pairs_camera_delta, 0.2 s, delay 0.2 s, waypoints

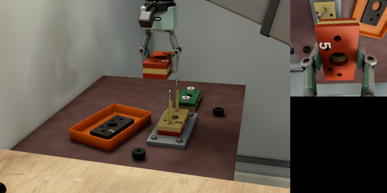R 34 -71 847, 3 93 37, -96 -8 27, 53. Base. Camera 399, -3 -93 -36

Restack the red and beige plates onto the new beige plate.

position x=+29 y=+23 z=-14 rotation rx=-0.2 ry=+0.1 rz=-0.2 grip=-14 | base forward=+0 left=+0 turn_left=+0.0
